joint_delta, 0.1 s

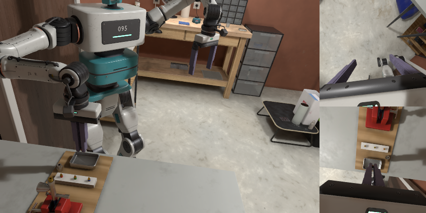R joints 77 68 -75 104 86 -94 -96, 438 -365 96, 0 -1 -100, -75 -67 0, 7. L joints -33 133 40 110 123 -78 43, 410 272 228, 0 0 -100, 0 -100 0, 128. Torso joints 338. Camera 990 -607 629, -58 62 -52, 68 72 10

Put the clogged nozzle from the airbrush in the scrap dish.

R451500483520470554521493
